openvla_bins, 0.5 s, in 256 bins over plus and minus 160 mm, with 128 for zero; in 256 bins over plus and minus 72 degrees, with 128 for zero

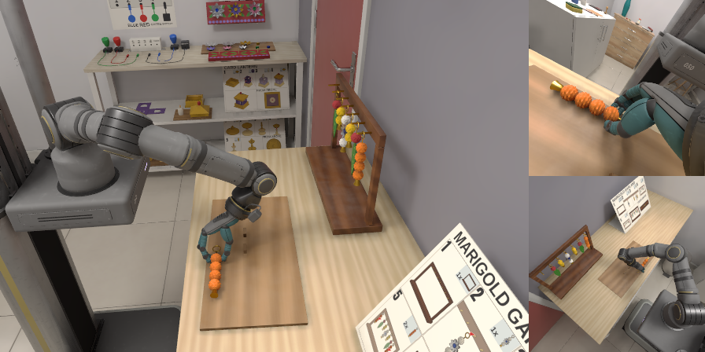R -113 193 951, 2 97 22, -100 1 2, 21, tips 12 24 103, 18 58 105, 3 56 104. Base. Camera 703, -2 -84 -55

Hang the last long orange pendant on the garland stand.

147 73 132 141 153 124 16 129 130 128 128 124 127 128 126 128 128 128 128
